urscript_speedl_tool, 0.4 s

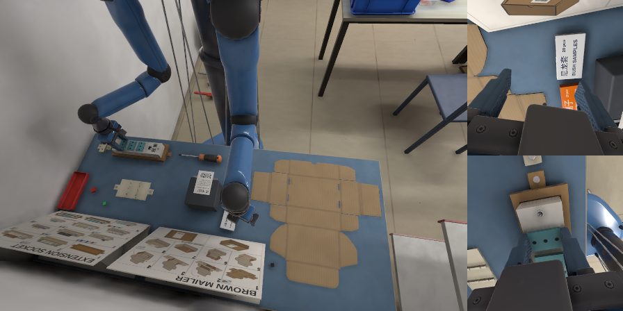R -600 859 510, -1 100 -1, 16 1 99, 45. L -58 814 170, 0 100 0, -87 0 50, 94. Base. Camera 921, -9 89 44, 99 10 0

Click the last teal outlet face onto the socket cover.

speedl(in_tool([0.000, -0.002, -0.023, 0.00, 0.00, 0.00]), a=5) # right
rq_move(160) # right
speedl(in_tool([0.000, 0.000, 0.000, 0.00, 0.00, 0.00]), a=5) # left
rq_move(0) # left
set_base([0.000, 0.000, 0.000])
